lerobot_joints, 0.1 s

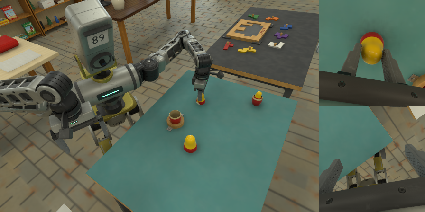R joints 147 32 -115 92 -43 98 -126, 377 -143 257, 0 0 -100, 0 -100 0, 110. L joints 79 117 -68 135 102 -95 60, 212 418 41, 0 0 -100, 65 -76 0, 36. Torso joints 238. Base. Camera 830 -73 730, -67 28 -69, 46 88 -10
{"right_j1.pos": 147.5, "right_j2.pos": 31.6, "right_j3.pos": -114.7, "right_j4.pos": 92.5, "right_j5.pos": -42.8, "right_j6.pos": 98.3, "right_j7.pos": -126.4, "right_grip.pos": 100, "left_j1.pos": 78.9, "left_j2.pos": 116.7, "left_j3.pos": -68.2, "left_j4.pos": 134.9, "left_j5.pos": 102.1, "left_j6.pos": -94.9, "left_j7.pos": 60.1, "left_grip.pos": 33, "t1.pos": 238.0, "forward.pos": 0.0, "left.pos": 0.0, "turn_left.pos": 0.0}

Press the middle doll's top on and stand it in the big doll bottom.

{"right_j1.pos": 147.5, "right_j2.pos": 31.5, "right_j3.pos": -114.7, "right_j4.pos": 92.4, "right_j5.pos": -42.8, "right_j6.pos": 98.4, "right_j7.pos": -126.4, "right_grip.pos": 100, "left_j1.pos": 78.8, "left_j2.pos": 116.8, "left_j3.pos": -68.4, "left_j4.pos": 135.0, "left_j5.pos": 101.9, "left_j6.pos": -94.5, "left_j7.pos": 60.1, "left_grip.pos": 21, "t1.pos": 237.9, "forward.pos": 0.0, "left.pos": 0.0, "turn_left.pos": 0.0}
